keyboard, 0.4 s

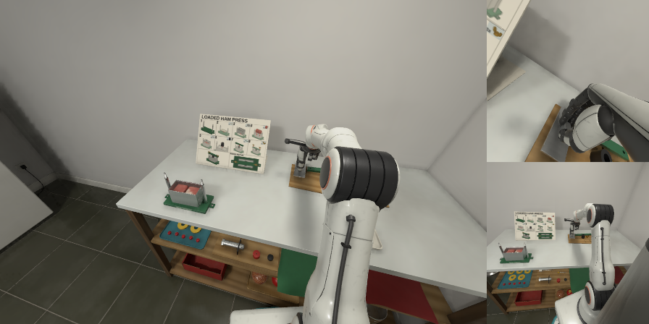R 317 572 746, -1 100 0, 32 0 95, 9, tips 21 49 177, 34 77 178, 9 82 178, -14 60 80, -31 59 72. Base. Camera 625, 0 59 81, 100 0 0

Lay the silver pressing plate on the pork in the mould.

> a57 r34 s28 q11 x9 thumb 0 4 -2 index -1 -3 -2 middle -1 -2 -2 ring 0 1 -1
